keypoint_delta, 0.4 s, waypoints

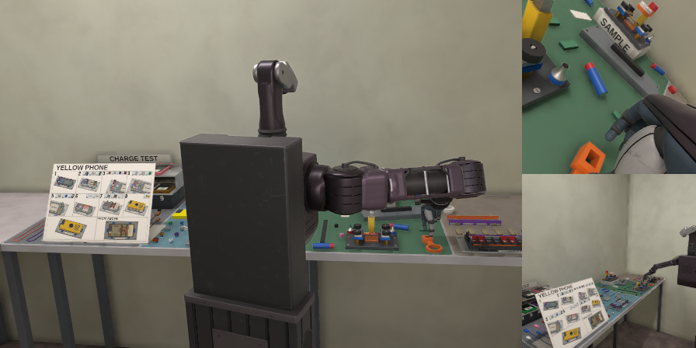R 489 627 1550, 0 100 0, -3 0 100, 24, tips 12 14 104, 13 64 105, 5 36 62, -8 34 55, -18 33 50. Base. Camera 669, -1 26 97, 100 5 0

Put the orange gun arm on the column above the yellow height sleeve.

R500519501501500504501500495t500500500m500500500r500500500l500500500 B500500500
